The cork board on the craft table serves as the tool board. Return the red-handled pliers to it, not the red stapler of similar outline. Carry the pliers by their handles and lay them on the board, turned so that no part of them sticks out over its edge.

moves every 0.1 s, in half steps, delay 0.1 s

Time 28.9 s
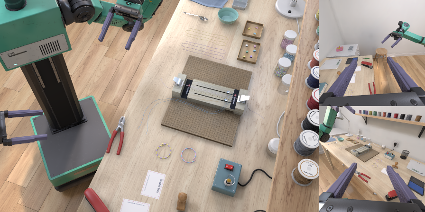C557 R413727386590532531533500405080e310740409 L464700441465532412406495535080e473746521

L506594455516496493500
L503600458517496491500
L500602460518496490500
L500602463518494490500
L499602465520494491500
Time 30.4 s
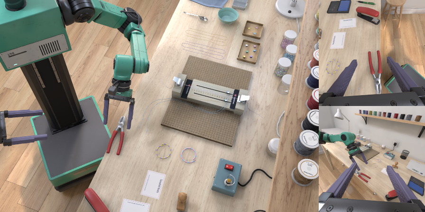C557 R413727386590532531533500405080e310740409 L460786416487581442402499521080e468750522

L490566501516498496500
L493546501507498499500
L496526501
hold
hold
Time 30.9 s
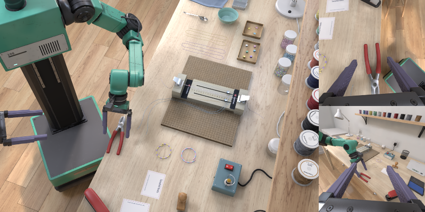C557 R413727386590532531533500405080e310740409 L458799415490586451402500519080e468753517

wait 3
L499496501
hold
hold
L500500503
L499508501
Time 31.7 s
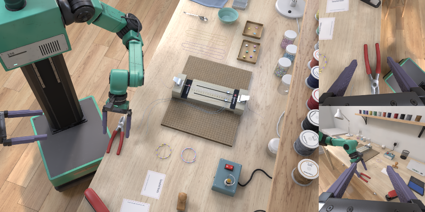C557 R413727386590532531533500405080e310740409 L458799415490586451402500519080e468753517

L497518497
L496526493499498499500
L497530492
L497528494
L496522496
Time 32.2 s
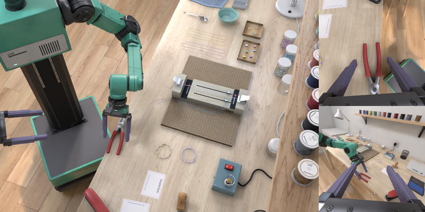C557 R413727386590532531533500405080e310740409 L457805414491586450402500518080e466755516

L497516497
L500510497
L500504500
hold
hold
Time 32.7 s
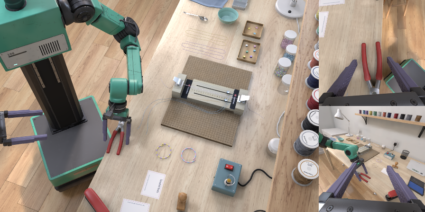C557 R413727386590532531533500405080e310740409 L457809413491586450402501518080e465756515

L499498501500500500460
L499500501500500500460
L499500501500500500460
L499498501500500500490
L500492503500500500490e496504499
L500478503500500500490
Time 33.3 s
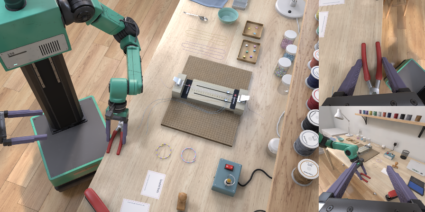C557 R413727386590532531533500405080e310740409 L457809413491586450402501518054e465756515

L501460501
L507442501
L511440503
L514450503
L511468503
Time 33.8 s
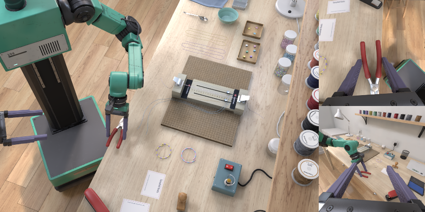C557 R413727386590532531533500406080e310740409 L458798413491586450402500518054e468754515

L506484503
hold
hold
L499498501
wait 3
L499498501
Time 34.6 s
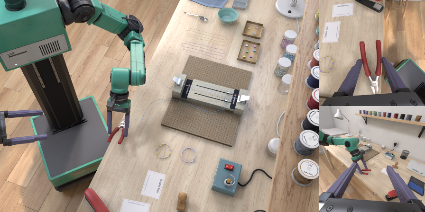C557 R413727386590532531533500405080e310740409 L460795413491586451402501518053e469753514

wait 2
L497510494
L497524489
L497538486
L496546487
L496542490
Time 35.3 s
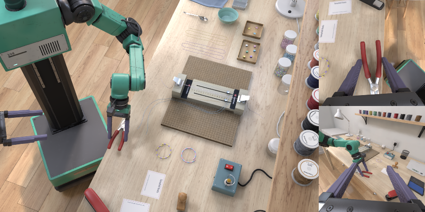C557 R413728386590532531533500405080e310740409 L460801411491587451402500518053e468755513

L499536496
L500526500
L499516501
L500508503
Le492506497
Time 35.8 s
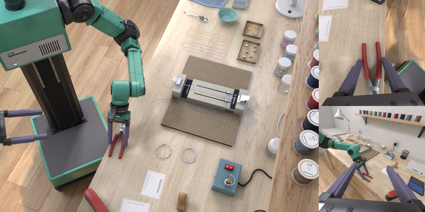C557 R413727386590532531533499405080e310740409 L459808409491586450402501518052e466757511

hold
hold
L499504501500500500514
L499500501
L500498511
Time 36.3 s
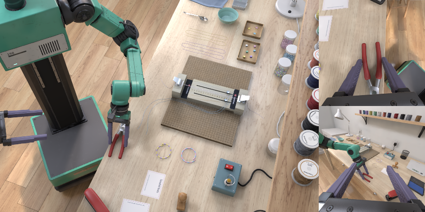C557 R413728386590532531533500405080e310740409 L459808409491586450402500518057e465757512

L501494518
L503498528501500501500
L504502530
L503506523
R499500501 L501508513
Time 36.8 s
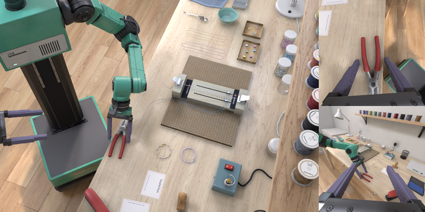C557 R413727386590532531533499406080e310740409 L460808414490586450402500518066e466755516

hold
hold
hold
L500500503500500500460
L500500503500500500460
L499498501500500500460
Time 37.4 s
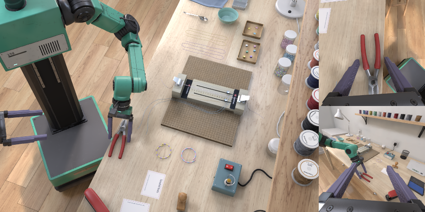C557 R413728386590532531533500405080e310740409 L460809415490586450402499518062e466755517

L499498501500500500490
L499496501500500500490
L499484501500500500490
L501468501
L504450501
L507440504
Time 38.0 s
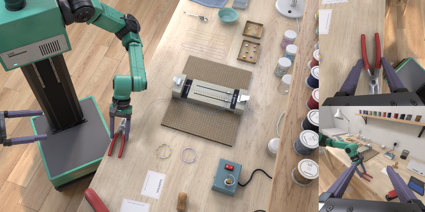C557 R413728386590532531533500405080e310740409 L460806415490586451402499518049e466754517

L510444504
L513458504
L508476503
hold
hold
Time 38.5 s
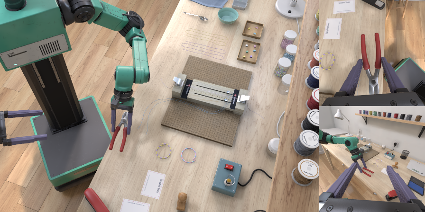C557 R413728386590532531533500405080e310740409 L463795416490586451402499518049e470750517

hold
L508494503499494499500
L520490506499486499500e494504506
L533486510500478500500
L545484514500472500500
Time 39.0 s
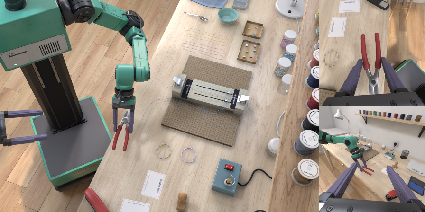C557 R413728386590532531533500405080e310740409 L466794417494586450401500511049e470751518

L559482517500466500500
L568482520500464500500
L574482522499462499500
L576482525499462499500
L578484524499462499500
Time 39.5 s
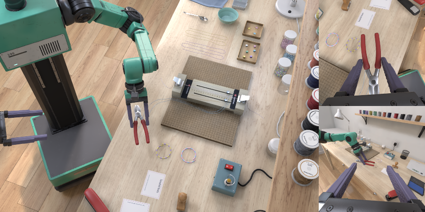C557 R413728386590532531533500406080e310740409 L483790421510586450402500479049e470749522

L581486524500462500500e497504497
L585488525500462500500
L583490527499462499500
L583492527499462499500
L581494527499462499500
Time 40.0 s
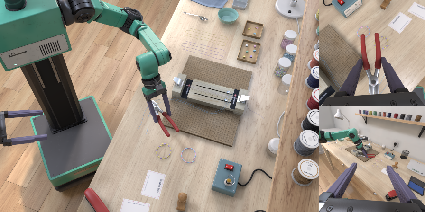C557 R413728386590532531533500405080e310740409 L506787428527586457415499447049e469749522

L579500525500462500500
L576506525500462500500
L572510524500464497500
L565516523500464497500
L554524520499466499500
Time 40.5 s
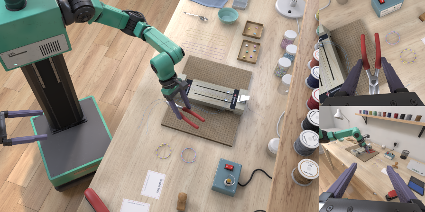C557 R413728386589532531533500405080e310740409 L527789434540586469439499421049e472749518

L544530518499470499500
L533540513499478499500e493516479
L523544508500486500500
L510544504501492499500e499504490
L503536503e506494500
